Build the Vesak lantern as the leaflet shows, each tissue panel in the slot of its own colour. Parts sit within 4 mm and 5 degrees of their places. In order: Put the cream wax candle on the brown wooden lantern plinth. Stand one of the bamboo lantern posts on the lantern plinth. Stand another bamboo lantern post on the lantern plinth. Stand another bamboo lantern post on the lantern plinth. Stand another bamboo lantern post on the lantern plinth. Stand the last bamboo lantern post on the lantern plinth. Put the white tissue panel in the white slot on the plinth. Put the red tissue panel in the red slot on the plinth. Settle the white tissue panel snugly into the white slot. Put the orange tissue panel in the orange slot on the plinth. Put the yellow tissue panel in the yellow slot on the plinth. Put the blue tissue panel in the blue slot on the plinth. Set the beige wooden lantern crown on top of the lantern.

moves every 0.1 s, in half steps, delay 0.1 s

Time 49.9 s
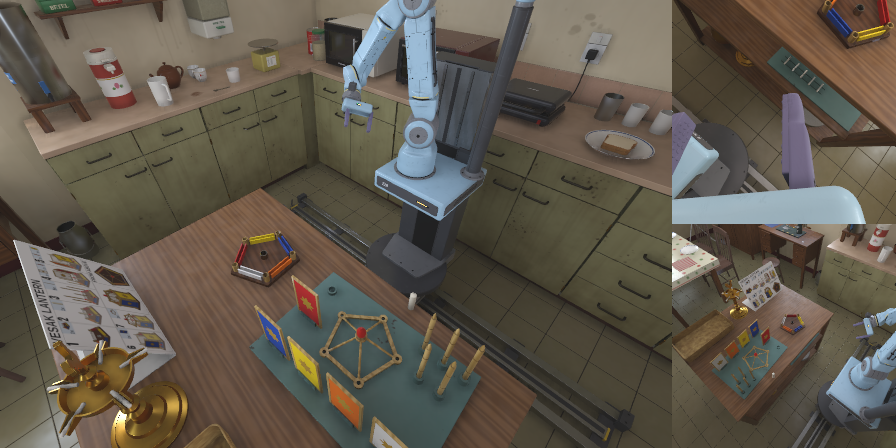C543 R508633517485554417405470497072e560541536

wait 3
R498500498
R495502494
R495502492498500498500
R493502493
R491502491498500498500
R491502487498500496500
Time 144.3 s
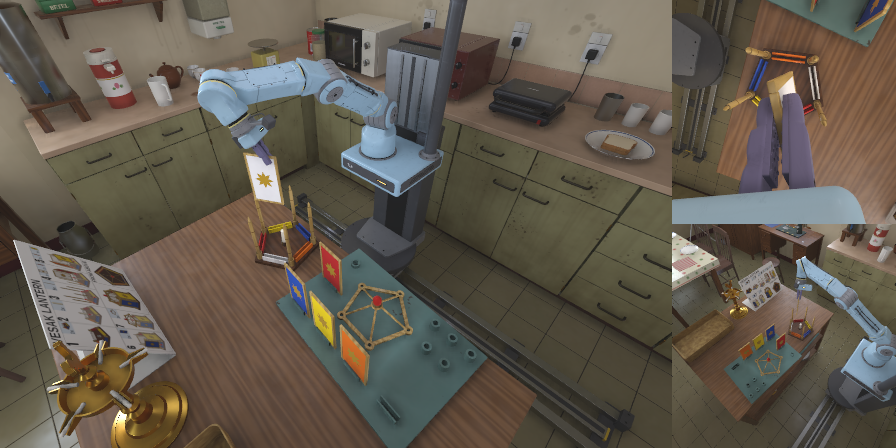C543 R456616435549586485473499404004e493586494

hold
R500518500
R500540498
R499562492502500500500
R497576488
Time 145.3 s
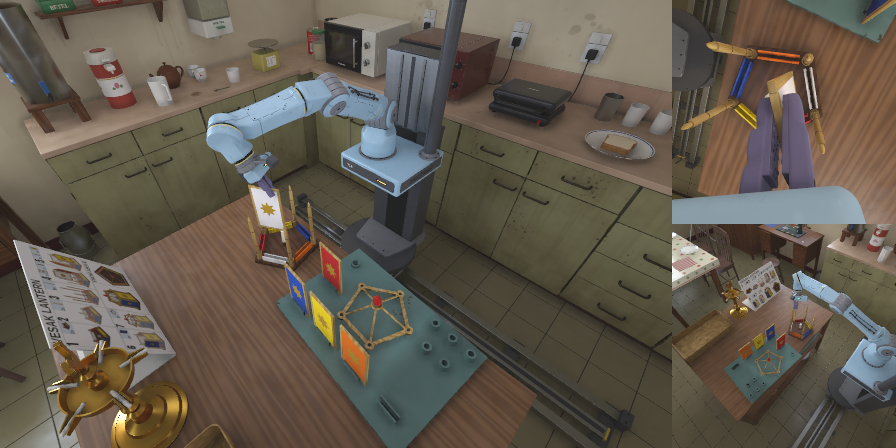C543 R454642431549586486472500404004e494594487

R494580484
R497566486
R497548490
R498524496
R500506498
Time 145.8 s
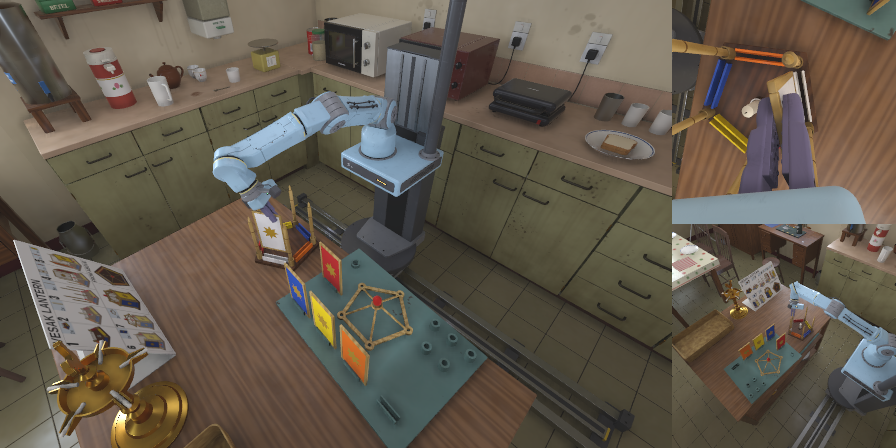C543 R453662427549586486472500404004e493605482

hold
hold
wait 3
R502498500
hold
hold
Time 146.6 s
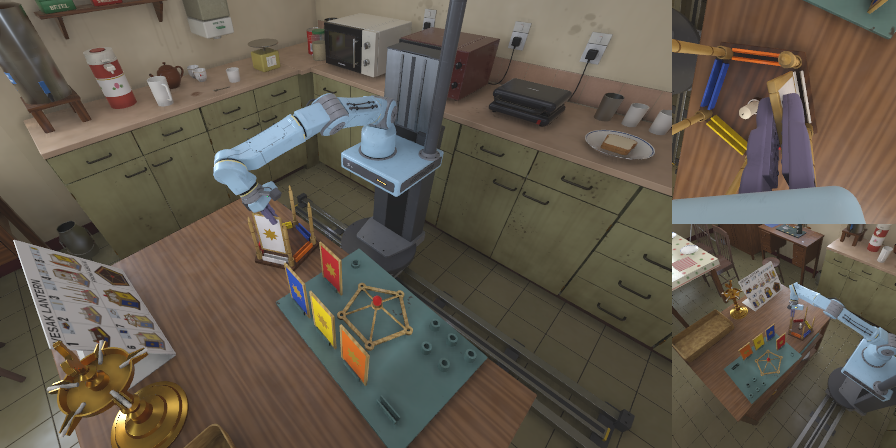C543 R453662427549586486472500404004e493605482

hold
R500508500
R500516500
R498520500500500498500
R498518500
R498512496
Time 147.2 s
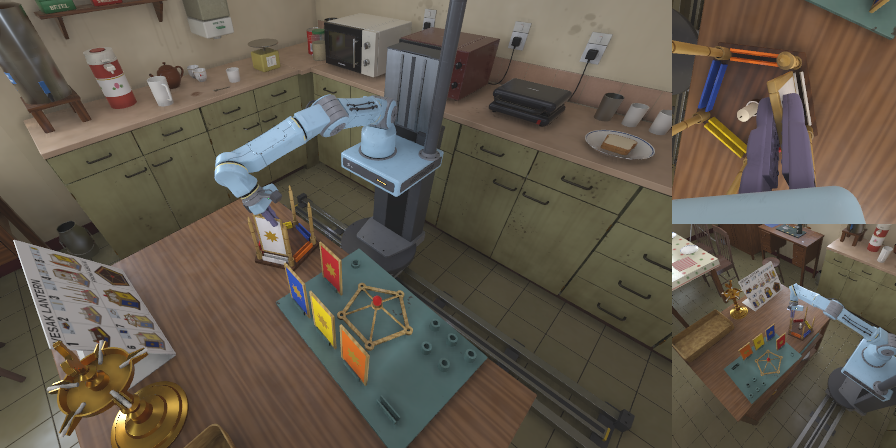C543 R453665427549586485472500404004e493607481

R499506492
R497502490
R497504492
R498510496
R500518498
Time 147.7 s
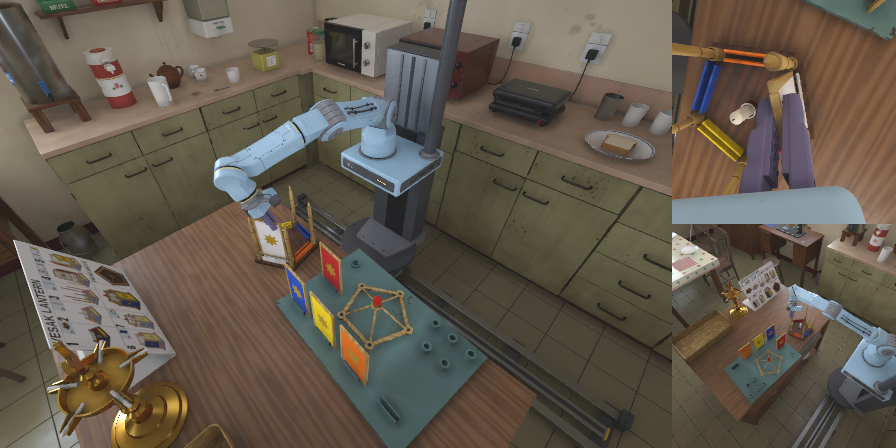C543 R453667425549586485472500404004e491610481

R500524500
R500526500
R500518500
hold
hold
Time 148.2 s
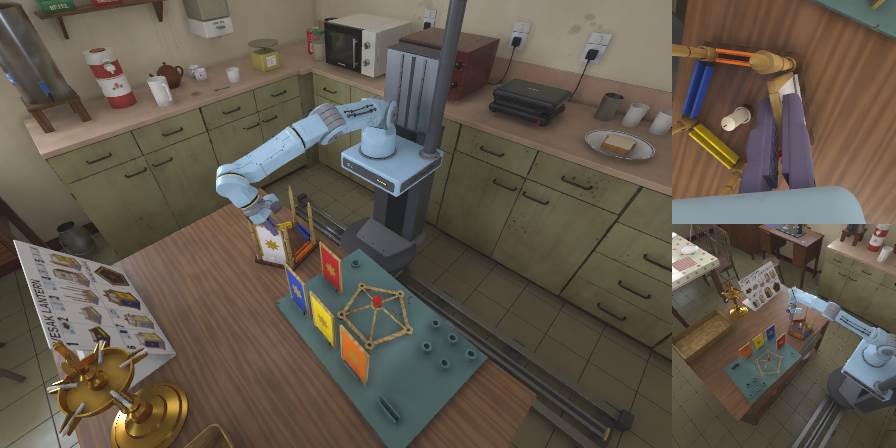C543 R453672425549586485472500404004e491612480

hold
hold
R500504500500500500503
hold
R500504498500500500515
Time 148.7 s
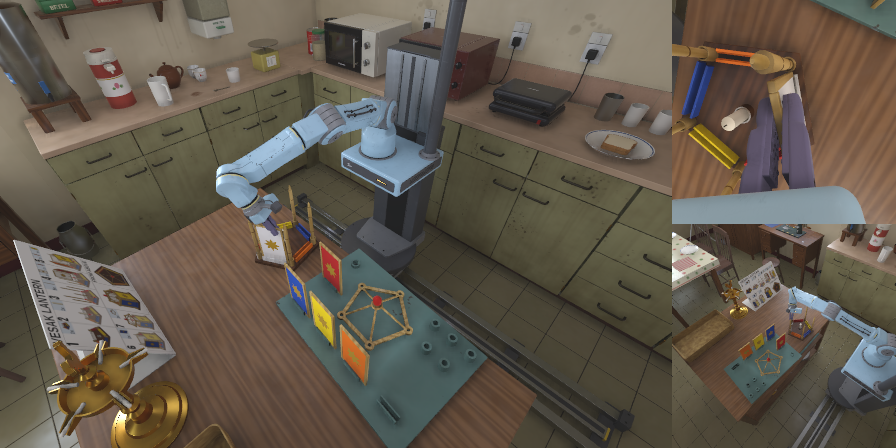C543 R453672425550586485472499404004e491612480

hold
hold
hold
hold
R498498496
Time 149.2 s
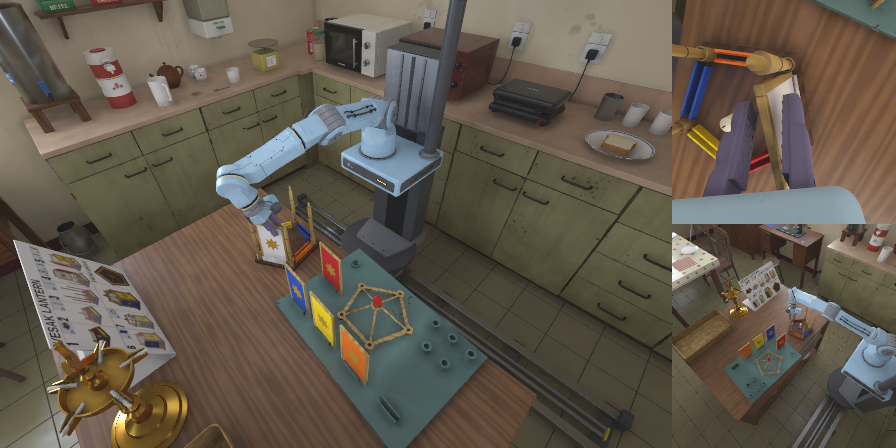C543 R453673424550586485472499404021e491613480

R497496490
R497484492
R500466498
R500446500
R506436495500502500500
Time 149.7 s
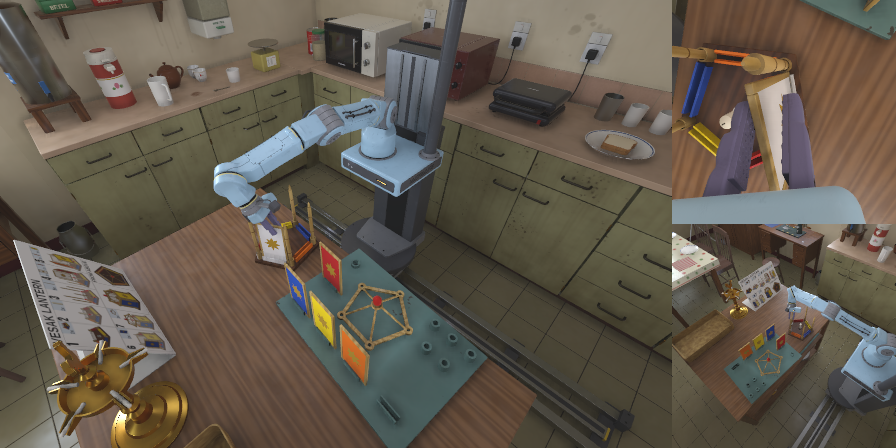C543 R452669423550586485472500404021e490613481

R530436481500512500500
R561444462500524500507e567450484
R582468450500532500500e592456473
R589494445500536500500
R591508443500536500500
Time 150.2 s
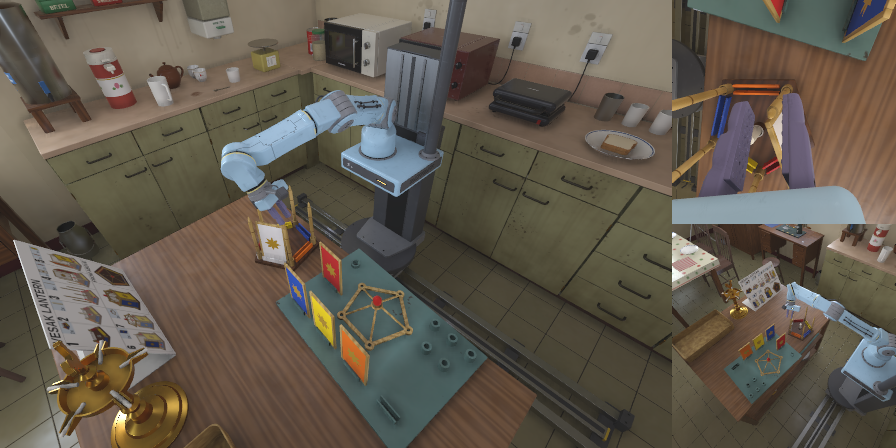C543 R464654416547586478457500410027e502602479

R591514443500536500500
R589518445500536500500
R587518447500536500500e596504479
R568514457500528500500
R547512469500520500500
